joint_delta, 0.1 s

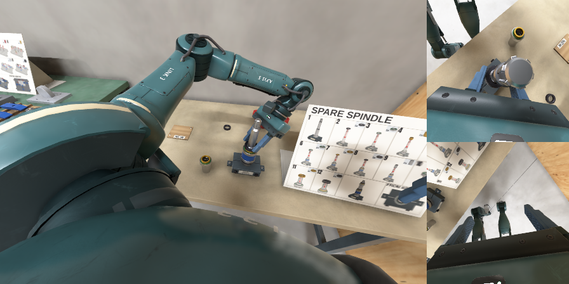R joints 110 44 -89 113 -70 98 -109, 387 -155 274, 0 0 -100, 0 -100 0, 110. L joints 101 31 -114 83 -62 104 -153, 419 212 141, -53 19 -83, 35 94 0, 47. Torso joints 335. Base. Head 46 46. Camera 85 58 504, 48 50 -72, 72 -69 0

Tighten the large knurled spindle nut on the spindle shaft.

R501500501499501501500500 L503486499516467509444490 B500500500
